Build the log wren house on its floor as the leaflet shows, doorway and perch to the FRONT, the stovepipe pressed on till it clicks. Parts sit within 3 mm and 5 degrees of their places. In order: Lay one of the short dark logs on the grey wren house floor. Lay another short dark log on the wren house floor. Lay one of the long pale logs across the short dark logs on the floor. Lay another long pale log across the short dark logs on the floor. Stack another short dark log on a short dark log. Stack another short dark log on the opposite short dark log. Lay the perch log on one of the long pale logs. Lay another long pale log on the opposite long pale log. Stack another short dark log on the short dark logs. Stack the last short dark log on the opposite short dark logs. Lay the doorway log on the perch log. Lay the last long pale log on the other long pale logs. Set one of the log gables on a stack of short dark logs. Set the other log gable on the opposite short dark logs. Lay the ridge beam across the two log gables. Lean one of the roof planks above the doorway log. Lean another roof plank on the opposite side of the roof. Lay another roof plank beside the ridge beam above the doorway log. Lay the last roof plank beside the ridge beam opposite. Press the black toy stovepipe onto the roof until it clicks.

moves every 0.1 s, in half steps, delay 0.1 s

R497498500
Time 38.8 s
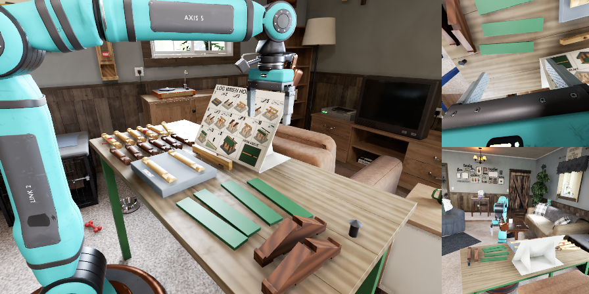C522 R530542405500600500436500577110

E491498
E471493
E451488
E445487
E459490
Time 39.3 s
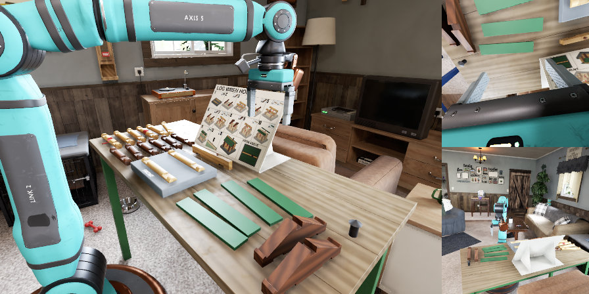C522 R530542405500600500436500577110

hold
hold
hold
hold
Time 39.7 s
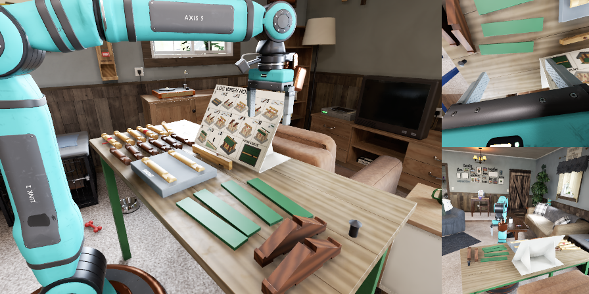C522 R530542405500600500436500577110

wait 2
R497480500503500497500
R496460502506500492500
R486430504510500488500
R474412510514500483500
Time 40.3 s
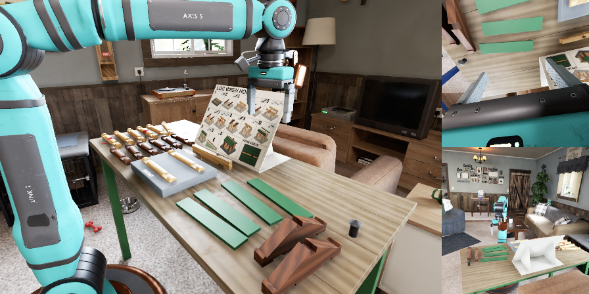C522 R530538406502600502436500577110

R456400516515500481500
R441398521517500480500
R428404524517500480500
R419412526515500481500
